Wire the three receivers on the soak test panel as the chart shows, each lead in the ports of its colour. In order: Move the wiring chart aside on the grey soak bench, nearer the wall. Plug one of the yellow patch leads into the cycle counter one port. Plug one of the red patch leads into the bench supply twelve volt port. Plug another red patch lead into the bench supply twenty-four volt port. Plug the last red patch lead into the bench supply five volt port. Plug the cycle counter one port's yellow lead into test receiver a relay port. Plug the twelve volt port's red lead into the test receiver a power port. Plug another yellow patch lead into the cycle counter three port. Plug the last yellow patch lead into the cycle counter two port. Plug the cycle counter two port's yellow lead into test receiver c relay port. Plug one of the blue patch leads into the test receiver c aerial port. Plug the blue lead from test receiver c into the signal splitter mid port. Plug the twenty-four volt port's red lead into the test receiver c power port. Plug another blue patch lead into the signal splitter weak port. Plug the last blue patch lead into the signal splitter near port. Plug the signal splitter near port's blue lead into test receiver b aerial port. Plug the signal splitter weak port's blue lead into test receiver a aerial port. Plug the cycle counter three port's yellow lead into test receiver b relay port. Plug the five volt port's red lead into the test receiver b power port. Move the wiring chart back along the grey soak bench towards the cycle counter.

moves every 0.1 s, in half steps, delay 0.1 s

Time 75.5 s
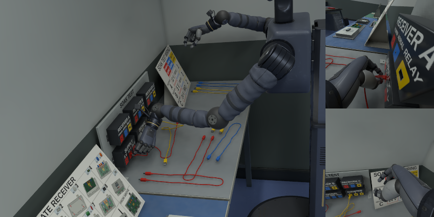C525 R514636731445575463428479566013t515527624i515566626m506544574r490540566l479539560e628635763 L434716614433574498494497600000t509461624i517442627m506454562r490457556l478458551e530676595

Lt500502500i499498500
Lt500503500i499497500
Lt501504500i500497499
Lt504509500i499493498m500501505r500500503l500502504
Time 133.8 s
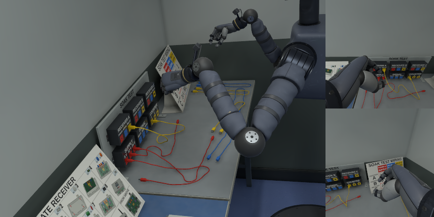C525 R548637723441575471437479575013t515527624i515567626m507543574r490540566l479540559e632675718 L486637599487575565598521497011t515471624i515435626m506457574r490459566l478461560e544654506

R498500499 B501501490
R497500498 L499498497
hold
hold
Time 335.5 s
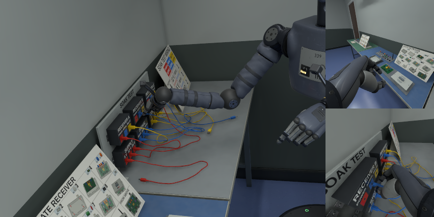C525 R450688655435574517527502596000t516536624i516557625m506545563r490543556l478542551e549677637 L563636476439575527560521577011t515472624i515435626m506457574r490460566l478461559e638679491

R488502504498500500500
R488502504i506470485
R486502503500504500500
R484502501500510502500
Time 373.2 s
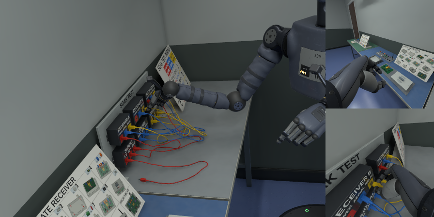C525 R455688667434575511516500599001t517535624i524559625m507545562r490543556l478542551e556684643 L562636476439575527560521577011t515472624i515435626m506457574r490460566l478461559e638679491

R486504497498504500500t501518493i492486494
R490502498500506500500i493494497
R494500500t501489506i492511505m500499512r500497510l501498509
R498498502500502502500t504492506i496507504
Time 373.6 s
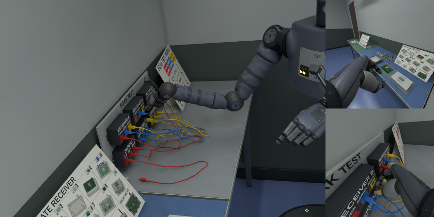C525 R452689667435575513520501598000t510549619i519549622m507545562r490543556l478541551e554682642 L562636476439575527560521577011t515472624i515435626m506457574r490460566l478461559e638679491

Rt506495504i498505503
Rt504501501i500498501
Ri500496500
Ri500495499
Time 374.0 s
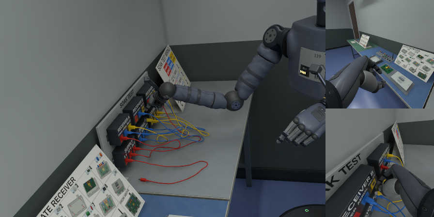C525 R452688667434574513520501598000t515542624i516555626m507544574r490540566l479539560e554682641 L562636476439575527560521577011t515472624i515435626m506457574r490460566l478461559e638679491

Rt501511497i501489496m500500499r500500499l500500499
R510494498t501508497i501493497
R522486493500502500500t501498499i500503499
R539478486500506500500t501487500i499512500m500500501r500500501l500500501
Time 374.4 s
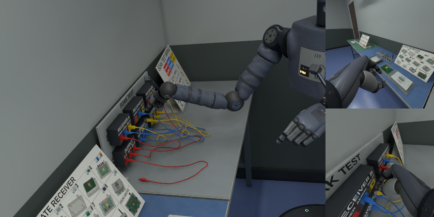C525 R453688667434574513520501598000t514543624i516553625m507544573r490540565l479540559e554682641 L562636476439575527560521577011t515472624i515435626m506457574r490460566l478461559e638679491

R553474482502512500500t501484500i499514500
R557478482502512498500t500487500
R547482484502510498500
R530488491500508498500
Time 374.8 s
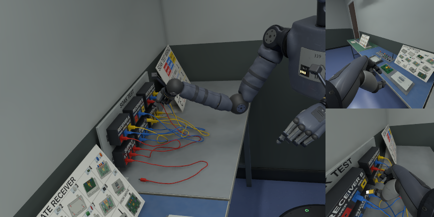C525 R464683663435574518527500596013t515527624i515567625m507544574r490540566l478539560e558685639 L562636476439575527560521577011t515472624i515435626m506457574r490460566l478461559e638679491

R512496496500504500500
R502500500
hold
hold
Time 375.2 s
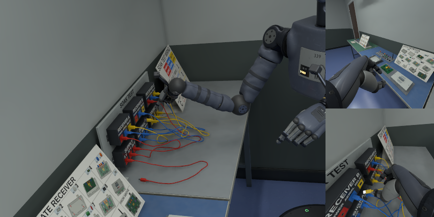C525 R467682662436574520530500596014t515526624i515567625m507544574r490540566l478539560e560686637 L562636476439575527560521577011t515472624i515435626m506457574r490460566l478461559e638679491

R498504502502496500500
R494512506504490502500
R488522512504480504500
R485530519504472504500
R485534519506470506500
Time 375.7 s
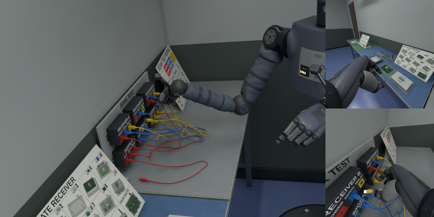C525 R465684664434573516522498597014t515526624i515567625m507544574r490540566l478539560e562688640 L562636476439575527560521577011t515472624i515435626m506457574r490460566l478461559e638679491

R485534517506468508500
R483534515506468508500e536514555
R480534513506468508500
R482532509504474506500
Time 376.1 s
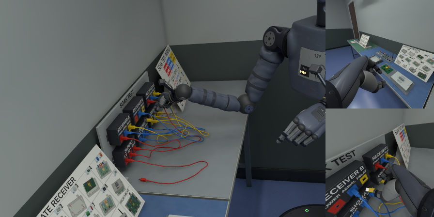C525 R461692667428569504500494600014t515526624i515568625m507544574r490540566l478539560e570692650 L562636476439575527560521577011t515472624i515435626m506457574r490460566l478461559e638679491

R486528505502482506500
R488522500502490504500
R490518498
R492512498
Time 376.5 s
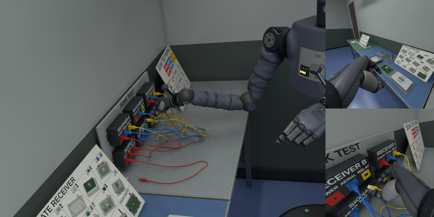C525 R458697668426567495486492599014t515526624i515568625m507544574r490540566l478539560e574692656 L562636476439575527560521577011t515472624i515435626m506457574r490460566l478461559e638679491

hold
R500502500
hold
hold
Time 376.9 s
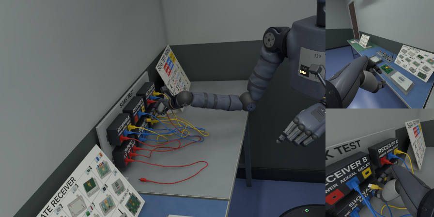C525 R457699667426567495485491599014t515526624i515568625m507544574r490540566l479539560e573692655 L562636476439575527560521577011t515472624i515435626m506457574r490460566l478461559e638679491

R498504500502498502500
R494512500504496506500
R492518500506496508500
R494516500504498508500
R494514498502498506500
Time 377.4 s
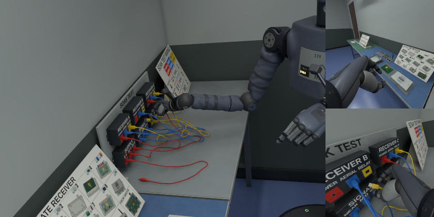C525 R456701667423564495484488598014t515526624i515568625m507544574r490540566l479539560e575693656 L562636476439575527560521577011t515472624i515435626m506457574r490460566l478461559e638679491

R494510500
R496508500
hold
hold
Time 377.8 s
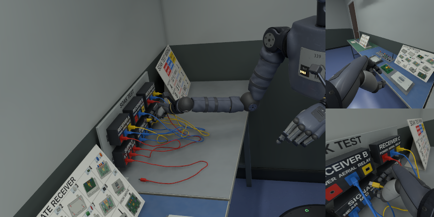C525 R454704667422562495483486598014t515526624i515568625m507544574r490540566l479539560e575693656 L562636476439575527560521577011t515472624i515435626m506457574r490460566l478461559e638679491

Rt500504500i500496500
hold
Ri500496500
Rt500503500i500496500
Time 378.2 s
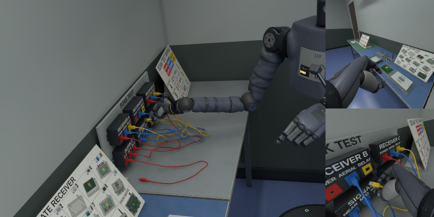C525 R454704667422562495483486598009t515529624i516564625m507544574r490540566l478539560e575693656 L562636476439575527560521577011t515472624i515435626m506457574r490460566l478461559e638679491

Rt500503500i500496500
Ri500495500
Rt499503500i500495500
Rt500499500i500499500
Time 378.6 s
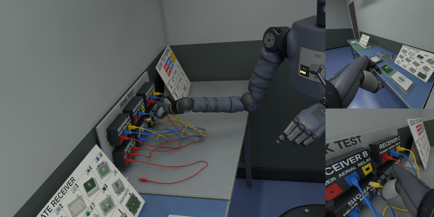C525 R454704667422562495483486598005t515532624i515560626m507544574r490540566l478539560e575693656 L562636476439575527560521577011t515472624i515435626m506457574r490460566l478461559e638679491

Rt501509498i502491497m500500499r500500499l500500499
Rt502518494i503483493m500500497r500500497l501500497
Rt503524491i504478490
Rm500500497r500500497l501500497
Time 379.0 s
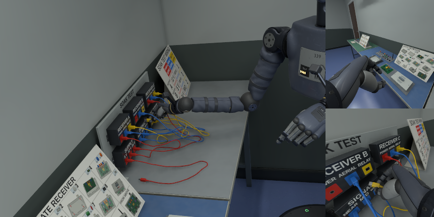C525 R454704667422562495483486598003t515533624i516558625m507544572r490540564l479540558e575693656 L562636476439575527560521577011t515472624i515435626m506457574r490460566l478461559e638679491

Rt502523491i504478490m500500497r500500497l500500498
Rm500500497r500500497l500500498
Rm500500497r500500497l500500498
hold
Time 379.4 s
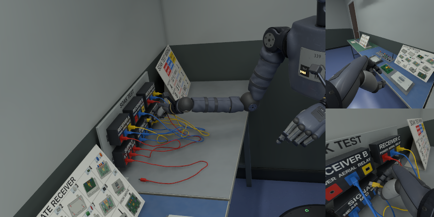C525 R454704667422562495483486598002t515534624i516558625m507544569r490540561l479540555e575693656 L562636476439575527560521577011t515472624i515435626m506457574r490460566l478461559e638679491

R504498500t503523491m500500497r500501497l500501498
R514492501500504498500
R524486501500508498500m500500497l500501498
R524480497496518494500
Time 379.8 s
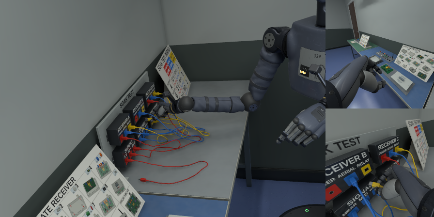C525 R456703668422563497485487598002t515534624i516558625m507544566r490541558l479541553e576693656 L562636476439575527560521577011t515472624i515435626m506457574r490460566l478461559e638679491

R520476495494526490500m500501498r500501499l500501498e479496467
R510472494492532490500e462488459
R504470492492534490500
R500468492490532490500m500500499r499501499
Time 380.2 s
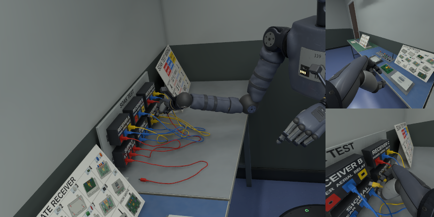C525 R460698667427567508504492600002t515534624i516558625m507545564r490541557l478542551e572693649 L562636476439575527560521577011t515472624i515435626m506457574r490460566l478461559e638679491

R498470492490530490500
R496472494492526492500
R496478494494522494500
R496484496494518496500
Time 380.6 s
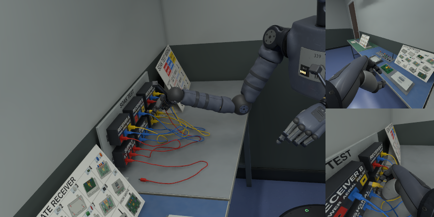C525 R460692666434573518524498597002t515534624i516558625m507545563r490542556l478542551e562687640 L562636476439575527560521577011t515472624i515435626m506457574r490460566l478461559e638679491

R496486498496514496500
R496488500498508498500
R496490500
R498492500
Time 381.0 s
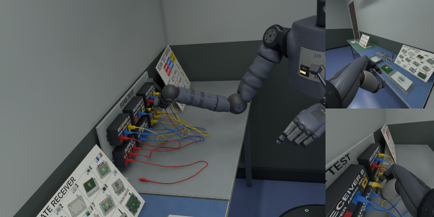C525 R459689666437574522532500595002t515534624i516558625m507545563r490542556l478542551e556684636 L562636476439575527560521577011t515472624i515435626m506457574r490460566l478461559e638679491

hold
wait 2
R498500500
R492502502
R484502503
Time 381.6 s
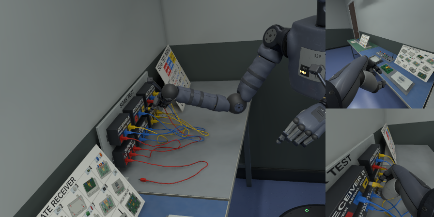C525 R459688666437574522532500595002t515534624i516558625m507545563r490542556l478542551e556683636 L562636476439575527560521577011t515472624i515435626m506457574r490460566l478461559e638679491

R484502503
R488500502
R492500502
R494498502
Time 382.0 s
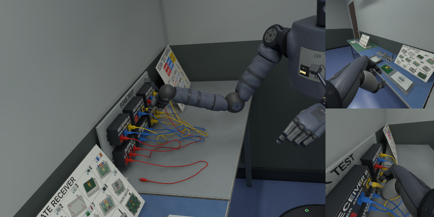C525 R456689666437574522532500595002t515534624i516558625m507545563r490542556l478542551e554681636 L562636476439575527560521577011t515472624i515435626m506457574r490460566l478461559e638679491

R494498502
R492500502t505523491i504478491r500501500
hold
hold
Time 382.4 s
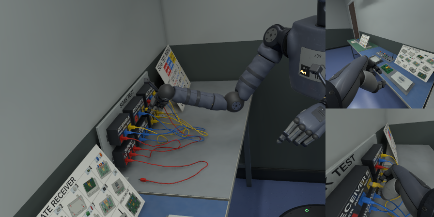C525 R455689666437574522532500595002t514534624i516558625m507545563r490542556l478542551e553681636 L562636476439575527560521577011t515472624i515435626m506457574r490460566l478461559e638679491

hold
R500500500
R506500498
R512502496
